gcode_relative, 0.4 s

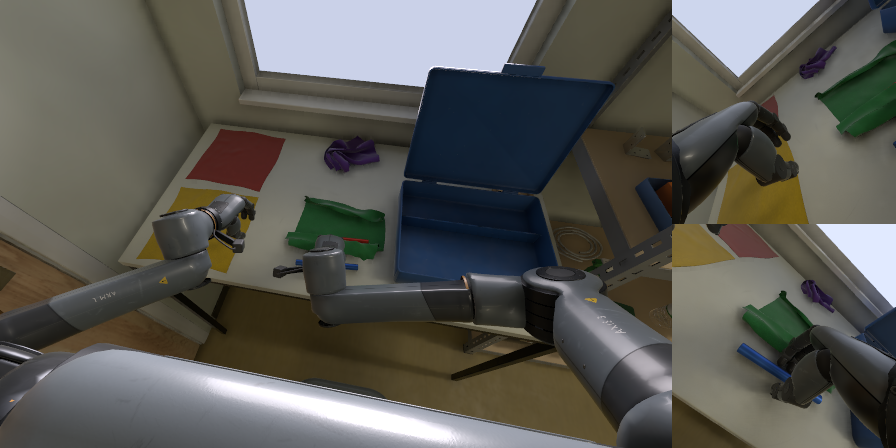R 431 94 817, -1 0 -100, 100 7 -1, 27, tips 17 25 123, 26 69 124, 6 69 124, -15 69 121. L 466 301 891, 17 1 -99, -99 0 -17, 34, tips 17 -22 123, 26 -72 125, 6 -72 125, -15 -72 121. Base. Head 10 56. Camera 120 12 1475, 55 10 -83, 17 -99 0

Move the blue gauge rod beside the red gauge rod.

T1 G91 G1 X0.0 Y0.0 Z0.0 A0.0 B0.0 C0.0 S17.8
T1 M100 (thumb) 0.0 4.7 -0.2
T1 M100 (index) -0.2 -4.7 -0.2
T1 M100 (middle) 0.0 -4.9 0.0
T1 M100 (ring) 0.3 -3.9 0.0
T2 G91 G1 X0.0 Y0.0 Z0.0 A0.0 B0.0 C0.0 S34.2
